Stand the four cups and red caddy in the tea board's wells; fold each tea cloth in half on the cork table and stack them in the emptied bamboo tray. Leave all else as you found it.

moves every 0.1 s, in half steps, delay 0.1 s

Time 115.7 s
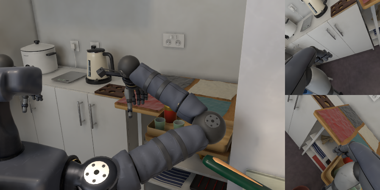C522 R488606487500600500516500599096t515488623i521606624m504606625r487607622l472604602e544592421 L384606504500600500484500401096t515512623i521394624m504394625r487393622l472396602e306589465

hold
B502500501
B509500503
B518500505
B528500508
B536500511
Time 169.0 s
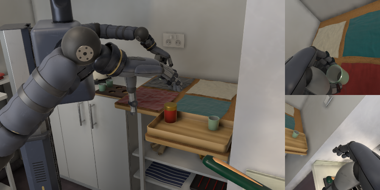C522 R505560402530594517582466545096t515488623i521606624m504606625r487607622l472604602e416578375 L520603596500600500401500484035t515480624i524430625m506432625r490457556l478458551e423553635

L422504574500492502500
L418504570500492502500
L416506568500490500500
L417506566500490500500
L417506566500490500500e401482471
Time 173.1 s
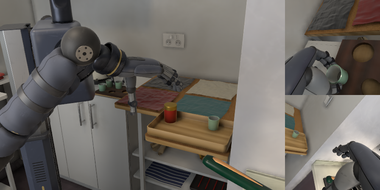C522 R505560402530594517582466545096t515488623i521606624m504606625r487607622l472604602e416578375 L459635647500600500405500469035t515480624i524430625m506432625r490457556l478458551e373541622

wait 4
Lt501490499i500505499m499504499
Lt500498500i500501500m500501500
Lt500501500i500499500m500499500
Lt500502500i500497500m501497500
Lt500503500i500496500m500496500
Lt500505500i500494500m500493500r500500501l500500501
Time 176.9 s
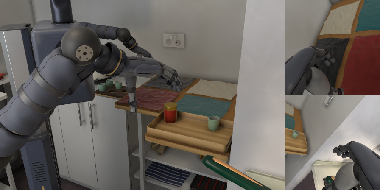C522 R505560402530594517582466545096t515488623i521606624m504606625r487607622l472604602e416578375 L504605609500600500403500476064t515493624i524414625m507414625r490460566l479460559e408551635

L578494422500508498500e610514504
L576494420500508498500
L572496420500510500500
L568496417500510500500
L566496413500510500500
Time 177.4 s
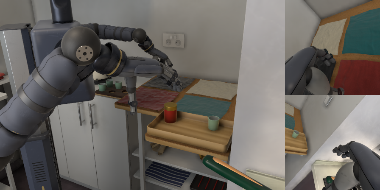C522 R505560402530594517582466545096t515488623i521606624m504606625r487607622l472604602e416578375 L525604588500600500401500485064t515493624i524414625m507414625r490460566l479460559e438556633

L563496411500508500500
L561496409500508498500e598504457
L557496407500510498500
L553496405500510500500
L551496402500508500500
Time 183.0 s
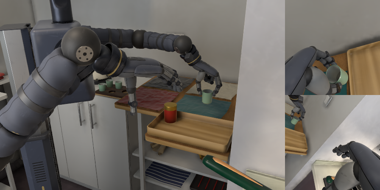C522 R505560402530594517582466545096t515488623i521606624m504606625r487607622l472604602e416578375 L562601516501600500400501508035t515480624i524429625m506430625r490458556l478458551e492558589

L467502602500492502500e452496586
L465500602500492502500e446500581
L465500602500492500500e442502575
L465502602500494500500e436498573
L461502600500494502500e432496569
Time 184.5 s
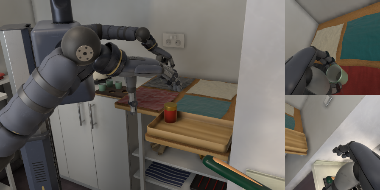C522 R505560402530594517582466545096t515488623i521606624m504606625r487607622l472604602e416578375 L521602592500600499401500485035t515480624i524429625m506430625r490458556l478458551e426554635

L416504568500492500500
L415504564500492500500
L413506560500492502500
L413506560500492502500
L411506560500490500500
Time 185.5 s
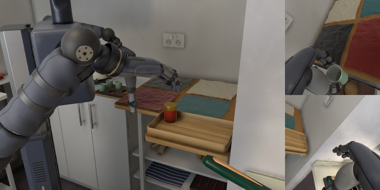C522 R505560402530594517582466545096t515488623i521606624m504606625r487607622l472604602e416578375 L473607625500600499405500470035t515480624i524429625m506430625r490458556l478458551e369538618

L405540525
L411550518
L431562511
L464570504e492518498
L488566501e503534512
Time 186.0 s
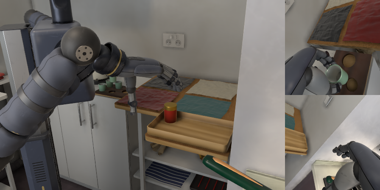C522 R505560402530594517582466545096t515488623i521606624m504606625r487607622l472604602e416578375 L450620630500600500405500470035t515480624i524429625m506430625r490458556l478458551e359534609

L500550502e505528514
L500530502e507518510
Le504508504
L500500498
hold
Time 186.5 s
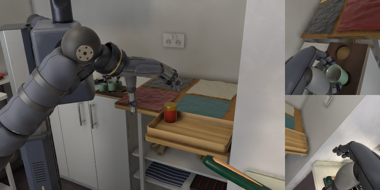C522 R505560402530594517582466545096t515488623i521606624m504606625r487607622l472604602e416578375 L450630630500600499405500470035t515480624i524429625m506430625r490458556l478458551e360538611

hold
L500502500
L500506498
L500508498
L500510498
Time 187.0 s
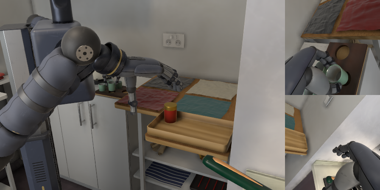C522 R505560402530594517582466545096t515488623i521606624m504606625r487607622l472604602e416578375 L450631629500600499405500470035t515480624i524429625m506430625r490458556l478458551e360539611

L500510500
L500508500
L500508500
L500506498
L500506498
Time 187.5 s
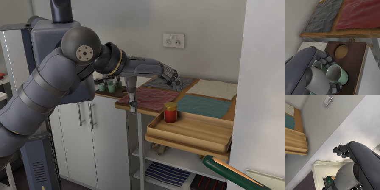C522 R505560402530594517582466545096t515488623i521606624m504606625r487607622l472604602e416578375 L450633629500600499405500470035t515480624i524429625m506430625r490458556l478458551e361541612

L500506500t502486497i499509498m500504499r500499499
L500506500
L500506500
L500504500
L500504500
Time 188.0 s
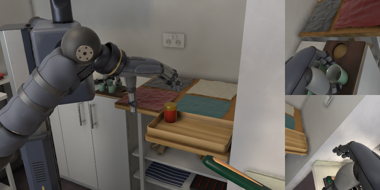C522 R505560402530594517582466545096t515488623i521606624m504606625r487607622l472604602e416578375 L450635629500600499405500470035t515480624i524429625m506430625r490457556l478458551e361542612

L500504500
L500504500
L500506500
L500506500
L500500500
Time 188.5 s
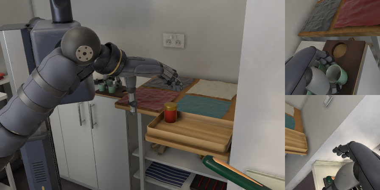C522 R505560402530594517582466545096t515488623i521606624m504606625r487607622l472604602e416578375 L450635629500600500405500470035t514480624i524429625m506431625r490457556l478458551e361543612

L500500500500500500500
hold
hold
hold
L500500500
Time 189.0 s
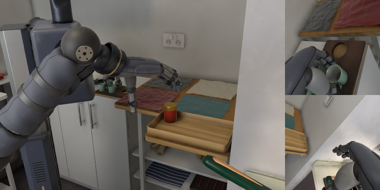C522 R505560402530594517582466545096t515488623i521606624m504606625r487607622l472604602e416578375 L450635629500600500405500470035t515480624i524429625m506430625r490457556l478458551e361542612

Lt502490499i499506499m500503500
Lt500497500i500502500m500501500
Lt500501500i500499500m500499500
Lt500502500i500498500m500497500
Lt500503500i500497500m500496500
Lt500504500i500495500m500495500r500500501
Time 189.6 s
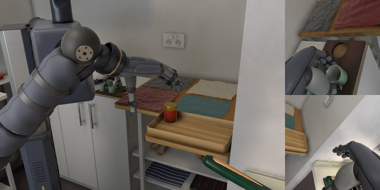C522 R505560402530594517582466545096t515488623i521606624m504606625r487607622l472604602e416578375 L450635629500600500405500470041t515483624i524427625m506428625r490457556l478458551e361542612

L500500500t500509500i500489500m500488500r500501502l500500503
Lt500507500r500502506l500501504
Lr500501504l501502506
Lr500503504l501501503
Lr500501505l500500502
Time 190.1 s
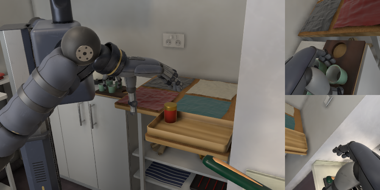C522 R505560402530594517582466545096t515488623i521606624m504606625r487607622l472604602e416578375 L450635629500600500405500470060t514491624i524416625m506416625r490460561l478460557e361542612

Ll500500502
Lr500499503
hold
hold
L500486500t501505500i500495500m500495500l501501501
L500468500t501509500i500491500m500491500
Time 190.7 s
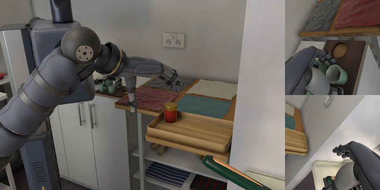C522 R505560402530594517582466545096t515488623i521606624m504606625r487607622l472604602e416578375 L450635629500600500405500470061t514491624i524416625m506416625r490460566l478460559e361542612

L500448500
L502430498
L516416495e489466481
L537414490
L565432485
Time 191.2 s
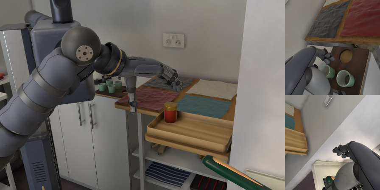C522 R505560402530594517582466545096t515488623i521606624m504606625r487607622l472604602e416578375 L452617629500600500405500470078t515500624i524407626m506407625r490460566l479461559e359533608

L587458478500500500500
L599476475
L602482471
L598484463
L595486453
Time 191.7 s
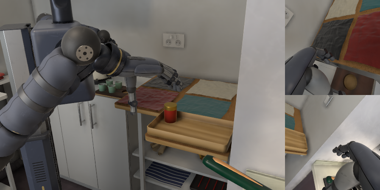C522 R505560402530594517582466545096t515488623i521606624m504606625r487607622l472604602e416578375 L476608622500600500405500470078t515500624i524407625m506407625r490460566l479461559e378541624

L591486447
L589488442
L585490436500502500500
L582490432500504500500
L580488432
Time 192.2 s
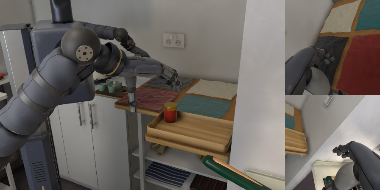C522 R505560402530594517582466545096t515488623i521606624m504606625r487607622l472604602e416578375 L501604607500600500404500470078t515500624i524407625m506407625r490460566l479461559e407551635

L580488432e618520504
L578490428502502498500e616512496
L576490426
L568490421500502500500
L562490415
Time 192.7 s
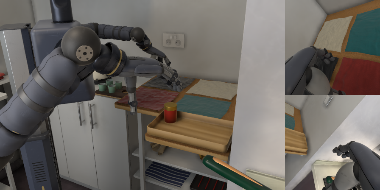C522 R505560402530594517582466546096t515488623i521606624m504606625r487607622l472604602e416578375 L522601587500600500404500472078t515500624i524407625m506407625r490460566l479461559e439555633

L553492409500502500500
L543492404500504500500e598502455
L531494401e591500451
L517496397500502498500e583502448
L501496394
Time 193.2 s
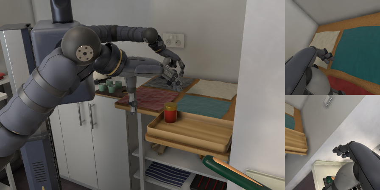C522 R505560402530594517582466545096t515488623i521606624m504606625r487607622l472604602e416578375 L534599562500600500403500474078t515500624i524407625m506407625r490460566l479461559e466557620

L487498395500504500500
L479500397
L475502399500502500500
L473512401500502500500e558508431
L475528407500504500500e550514428
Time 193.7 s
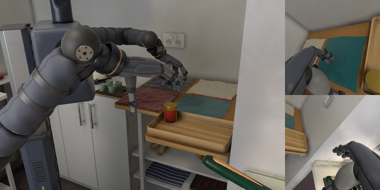C522 R505560402530594517582466545096t515488623i521606624m504606625r487607622l472604602e416578375 L530599533500600500403501476078t515500624i524407625m506407625r490460566l479461559e484559603

L482556429e531532447
L488580455e514544463
L495586482e499546482
L498578496e492540494
L500560500
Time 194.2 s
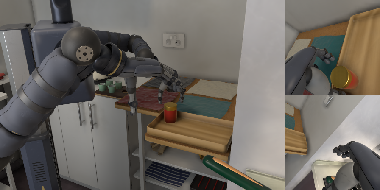C522 R505560402530594517582466545096t515488623i521606624m504606625r487607622l472604602e416578375 L527617520500600501403500478078t515500624i524407625m506407625r490460566l479461559e487569594

L500540500
L500520500
hold
hold
hold
Lt500495500i500505500m500505500
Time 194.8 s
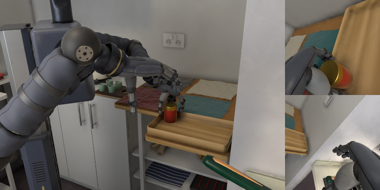C522 R505560402530594517582466545096t515488623i521606624m504606625r487607622l472604602e416578375 L527625520500600500403500478078t515500624i524407625m506407625r490460566l479461559e486572593

hold
Lt500495500m500505500
Lt499495500i500505500m500505500
Lt499495500m500505500
Lt500495500i500505500m500505500
Lt500496500i500505500m500505500
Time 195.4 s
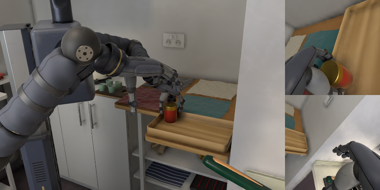C522 R505560402530594517582466545096t515488623i521606624m504606625r487607622l472604602e416578375 L527625520500600500403500478061t515492624i524415625m506416625r490460566l479461559e486572593

Lt500496500i500505500m500505500
Lt500496500i500505500m500505500
Lt500496500i500505500m500505500
Lt500501500i500501500m500505500
Lm500505500
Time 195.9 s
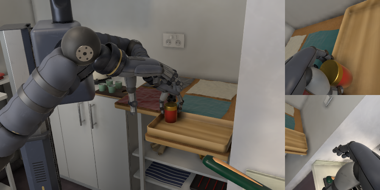C522 R505560402530594517582466545096t515488623i521606624m504606625r487607622l472604602e416578375 L527625520500600500403500478052t515489624i524422626m506424626r490460566l479461559e486572593

Lt500493499i499503499m500502499
Lt501485499i499507499m500503499r500500497l500500498
Lt501479498i499509499m500506498
Lt501482498m500507498r500500497l501500497
Lt501482498i499511499m500509498r500500497
Lr500500497l501499498
Lr500500497l500500498
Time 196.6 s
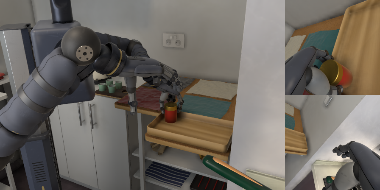C522 R505560402530594517582466545096t515488623i521606624m504606625r487607622l472604602e416578375 L527625520500600500403500478048t515486625i524423625m506424625r490460562l479461556e486572593

hold
Lt501481497r500499497l500500498
L500492500
L500480500
L500462500r500499498l500499498
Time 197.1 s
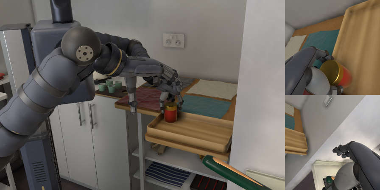C522 R505560402530594517582466545096t515488623i521606624m504606625r487607622l472604602e416578375 L527623519500600500403500478048t515487625i524423626m506424625r490459558l479460553e487571594

L500444502
L501430510e505460510
L503420524r499499499l500499499e499454522
L504432546500498500500e484460541
L504458572500494500500e467472556
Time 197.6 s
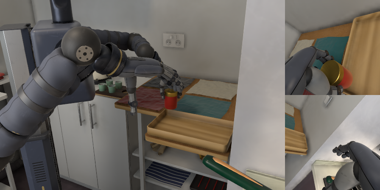C522 R505560401530594517582466545096t515488623i521606624m504606625r487607622l472604602e416578375 L528605525501600500403501477048t515487625i524423626m506424625r490458556l478459551e486562599

L506480588500492500500e453484568
L505494594500494500500e442490571
L505498596500494500500
L505500596500494500500
L501500594500494500500
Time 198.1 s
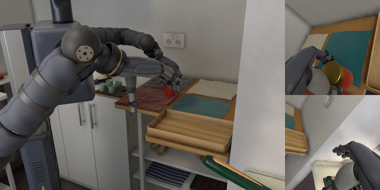C522 R505560402530594517582466545096t515488623i521606624m504606625r487607622l472604602e416578375 L529603550501600500404501471048t515487625i524423626m506424625r490458556l478458551e470559616

L495500594500492500500
L487500593500492500500e425490548
L479502593500494500500e420484546
L471502591500494500500
L464500586500494500500
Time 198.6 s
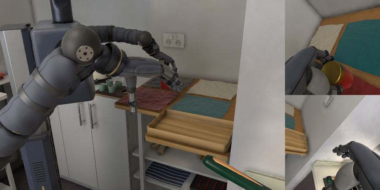C522 R505560402530594517582466545096t515488623i521606624m504606625r487607622l472604602e416578375 L525603575501600500406500465048t515487625i524423626m506424625r490458556l478458551e449557629

L458500584500492500500
L450504580500492500500
L444504575500492500500
L438502571502494502500
L434502569502494502500
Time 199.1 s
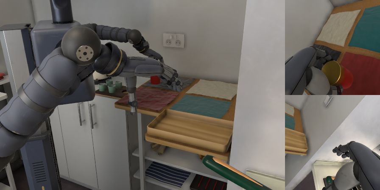C522 R505560402530594517582466545096t515488623i521606624m504606625r487607622l472604602e416578375 L510604597500600500409500459048t515487625i524423626m506424625r490458556l478458551e422554635

L431504565500494500500
L427504560500492500500
L427504558500492500500
L427504558500494500500
L427504560500494500500
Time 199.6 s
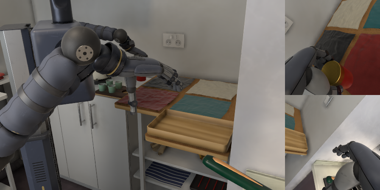C522 R505560402530594517582466545096t515488623i521606624m504606625r487607622l472604602e416578375 L491605614500600500412501453048t515487625i524423626m506424625r490458556l478458551e394547632

L427506558500494500500e404476463
L427512558500492502500
L437530551500492500500
L454558538
L473572525
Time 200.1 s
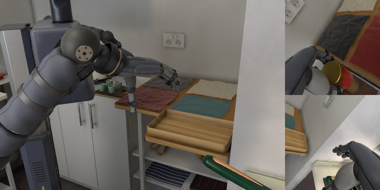C522 R505560402530594517582466546096t515488623i521606624m504606625r487607622l472604602e416578375 L473613627501600500414501448048t515487625i524423626m506424625r490458556l478458551e375541623

L489572511
L498560502
L500544498
L500526500
hold
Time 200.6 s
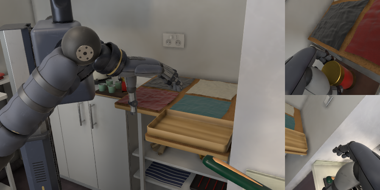C522 R505560402530594517582466545096t515488623i521606624m504606625r487607622l472604602e416578375 L472627629500600500414501448048t515487625i524423626m506424625r490458556l478458551e379542625

L500500500
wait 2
L500500500
L502504498t502481497r500499500
L502508498
L502508500
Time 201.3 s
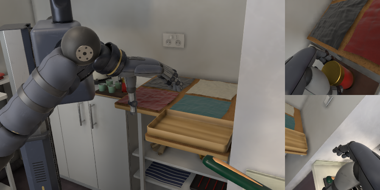C522 R505560402530594517582466545096t515488623i521606624m504606625r487607622l472604602e416578375 L472628629500600501414501448048t515487625i524423626m506424625r490457556l478458551e379543626

L500508500
L500508500
L500506500
L500506500
L500506500
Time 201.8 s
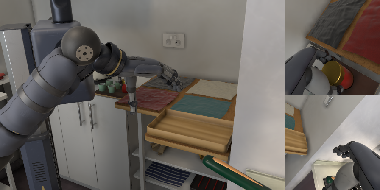C522 R505560402530594517582466545096t515488623i521606624m504606625r487607622l472604602e416578375 L472631629500600500414501448048t515487625i524423626m506424625r490457556l478458551e381543626

L500504500
L498504500
L498504498
L500504498
hold
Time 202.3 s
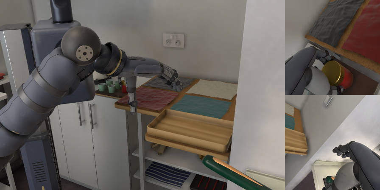C522 R505560402530594517582466545096t515488623i521606624m504606625r487607622l472604602e416578375 L472632629500600500414501448048t515487625i524423626m506424625r490457556l478458551e381544626

L500504500
L500504500
L500506500
L500500500
hold
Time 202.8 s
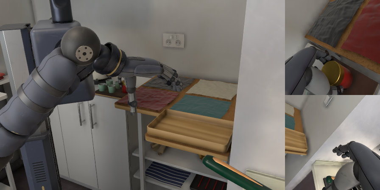C522 R505560402530594517582466545096t515488623i521606624m504606625r487607622l472604602e416578375 L472632628501600500414501448048t515487624i524423626m506424625r490457556l478458551e381544627

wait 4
Lt501490499i499505499m500504499
Lt500499500i500500501m500501500
Lt500501500i500498500m500498500
Lt500502500i500497500m500497500
Lt500503500i500496500m500496500
Lt500507500i500492500m500491500r500501502l500501501
Lt500509500i500489500m500488500r500503503l501503503
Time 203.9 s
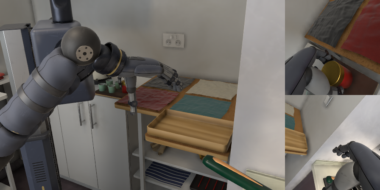C522 R505560402530594517582466545096t515488623i521606624m504606625r487607622l472604602e416578375 L472632628500600500414501448056t515490625i524419626m506420625r490457556l478458551e381544627

Lt500506500r500502506l501502505
Lr500501504
Li500499500
Lr500500502l500500502
Lr500500502
Lr500500502l500500502
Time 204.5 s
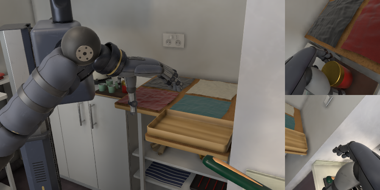C522 R505560402530594517582466545096t515488623i521606624m504606625r487607622l472604602e416578375 L472632629500600500414501448074t515498625i524409626m506409625r490460563l478461557e381544627

Lr500500502l501500502
Lr500500502
L500494500r500500502
L500484500l500500501
L500470500
L500456500
L500442500
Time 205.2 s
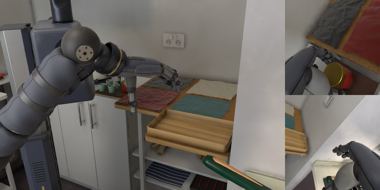C522 R505560402530594517582466545096t515488623i521606624m504606625r487607622l472604602e416578375 L472627629500600500414501448074t515498625i524409626m506409625r490460566l478461560e379542625

L500430500498500502500
L506428490498498502500
L517436475500492500500
L528452463500488500500
L532470460500488500500
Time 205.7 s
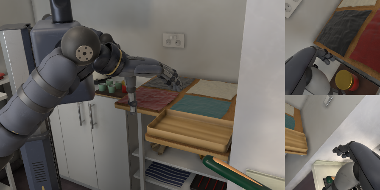C522 R505560402530594517582466545096t515488623i521606624m504606625r487607622l472604602e416578375 L474610625500600500417500445074t515498625i524409626m506409625r490460566l478461560e377541624

L528484463500490500500
L521492473500492500500
L513496483500494500500
hold
hold
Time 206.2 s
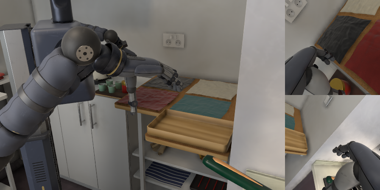C522 R505560402530594517582466545096t515488623i521606624m504606625r487607622l472604602e416578375 L480606618500600500421500439074t515498625i524409626m506409625r490460566l478461560e385543628

hold
hold
Lt500503500i499496500m500497500r500501505l501500501
Lt500508500i498491500m500492501r500500523l502503513
Lt500512499i497488499m499488500r498477549l499491538
Lt500511498i498490498m498488499r497444549l493459546
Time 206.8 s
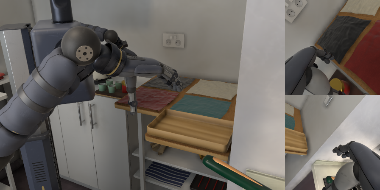C522 R505560402530594517582466545096t515488623i521606624m504606625r487607622l472604602e416578375 L480607618500600500421500439091t515506624i522399626m506401626r490459594l480464577e384543628

Lr497442529l491435527
Lr500461506l494447504
Lm500499500r500480498l499476494
Ll501492496
Ll500494497
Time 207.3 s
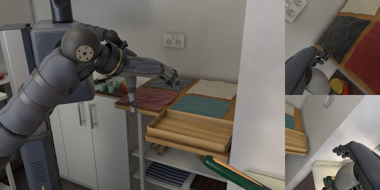C522 R505560402530594517582466545096t515488623i521606624m504606625r487607622l472604602e416578375 L480607618500600500421500439096t515512623i521394624m504394625r487395622l472401605e384543628

hold
hold
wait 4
L502500498
B500500502
R504500502 L502500498 B500500504
